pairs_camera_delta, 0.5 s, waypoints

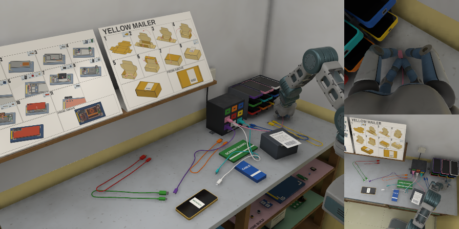R 580 -9 1775, 19 31 93, 55 75 -37, 17, tips 0 -26 158, 26 0 157, 0 9 155, -9 0 155. Base. Camera 854, -1 -88 -47

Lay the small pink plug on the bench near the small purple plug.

position x=+0 y=-4 z=-2 rotation rx=-0.1 ry=+0.0 rz=+0.0 grip=-5 thumb thumb_x=+0 thumb_y=+10 thumb_z=+0 index index_x=-9 index_y=+0 index_z=+0 middle middle_x=+0 middle_y=+5 middle_z=+2 ring ring_x=-5 ring_y=+0 ring_z=+2
